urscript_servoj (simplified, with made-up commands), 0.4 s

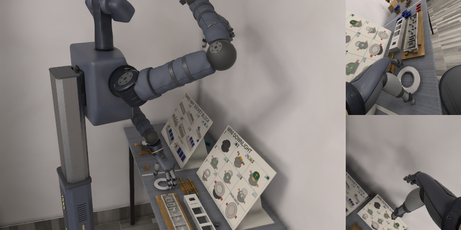R joints 126 43 -76 109 -94 97 -118, 475 -146 695, 15 1 -99, 99 6 15, 96, tips 15 -12 123, 21 106 124, 4 106 125, -13 107 122, -28 104 102. L joints 35 18 -98 95 19 -39 24, 281 -89 23, 0 0 -100, -28 96 0, 96, tips 15 12 123, 24 -104 125, 6 -107 125, -10 -40 66, -21 -39 59. Torso joints 859. Base. Camera -387 -1243 1006, 47 77 -43, 86 -51 4
right: servoj([2.1924, 0.7522, -1.3202, 1.9027, -1.6339, 1.6937, -2.0552])
right: rq_move(0)
right: set_thumb([0.015, -0.012, 0.123])
right: set_index([0.021, 0.106, 0.124])
right: set_middle([0.004, 0.106, 0.125])
right: set_ring([-0.013, 0.107, 0.122])
right: set_little([-0.028, 0.104, 0.102])
left: servoj([0.6116, 0.3213, -1.7127, 1.6621, 0.3283, -0.6859, 0.4149])
left: rq_move(0)
left: set_thumb([0.015, 0.012, 0.123])
left: set_index([0.024, -0.104, 0.125])
left: set_middle([0.006, -0.107, 0.125])
left: set_ring([-0.010, -0.040, 0.066])
left: set_little([-0.021, -0.039, 0.059])
set_torso([0.859])
set_base([0.000, 0.000, 0.0000])

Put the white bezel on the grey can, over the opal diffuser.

left: servoj([0.6022, 0.3122, -1.7134, 1.6327, 0.3234, -0.6653, 0.4099])
left: set_index([0.024, -0.105, 0.125])
left: set_middle([0.006, -0.106, 0.125])
left: set_ring([-0.010, -0.040, 0.065])
set_base([0.000, 0.000, 0.0001])
